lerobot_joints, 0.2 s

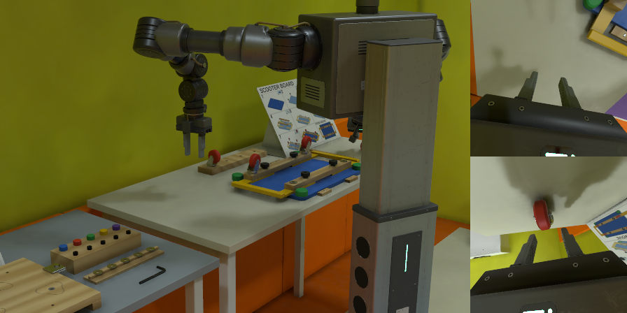R joints 60 43 -88 80 -50 -67 -21, 619 -469 63, 51 -57 -64, 75 66 0, 49. L joints 98 50 -122 113 -64 -5 -88, 451 360 143, 0 0 -100, -85 -53 0, 43. Torso joints 848. Base. Camera -1467 1195 727, 86 -44 -28, -46 -89 0
{"right_j1.pos": 59.6, "right_j2.pos": 43.0, "right_j3.pos": -87.9, "right_j4.pos": 80.1, "right_j5.pos": -50.4, "right_j6.pos": -66.8, "right_j7.pos": -20.9, "right_grip.pos": 44, "left_j1.pos": 97.9, "left_j2.pos": 49.7, "left_j3.pos": -122.4, "left_j4.pos": 112.8, "left_j5.pos": -63.8, "left_j6.pos": -5.4, "left_j7.pos": -87.8, "left_grip.pos": 39, "t1.pos": 848.2, "forward.pos": 0.0, "left.pos": 0.0, "turn_left.pos": 0.0}

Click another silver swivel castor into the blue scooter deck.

{"right_j1.pos": 59.2, "right_j2.pos": 41.9, "right_j3.pos": -92.3, "right_j4.pos": 77.2, "right_j5.pos": -43.3, "right_j6.pos": -65.1, "right_j7.pos": -23.5, "right_grip.pos": 44, "left_j1.pos": 97.9, "left_j2.pos": 49.8, "left_j3.pos": -122.4, "left_j4.pos": 112.8, "left_j5.pos": -63.8, "left_j6.pos": -5.4, "left_j7.pos": -87.8, "left_grip.pos": 39, "t1.pos": 848.3, "forward.pos": 0.0, "left.pos": 0.0, "turn_left.pos": 0.0}
